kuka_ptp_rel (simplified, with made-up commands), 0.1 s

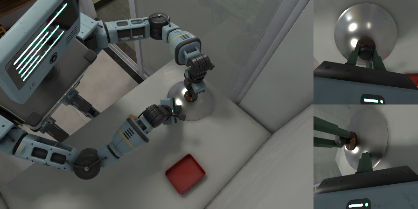R joints 98 -10 -68 68 -118 55 42, 549 254 37, 20 71 -67, 50 -66 -55, 0. L joints 114 51 -72 88 -95 101 88, 572 338 72, 0 -1 -100, 80 -61 0, 38. Torso joints 318. Base. Camera 706 -201 976, -24 40 -89, 87 50 -1

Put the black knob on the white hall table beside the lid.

L: PTP_REL {A1 -0.30, A2 -0.06, A3 0.55, A4 0.06, A5 -0.27, A6 0.26, A7 11.92}
L: GRIP(28.2)
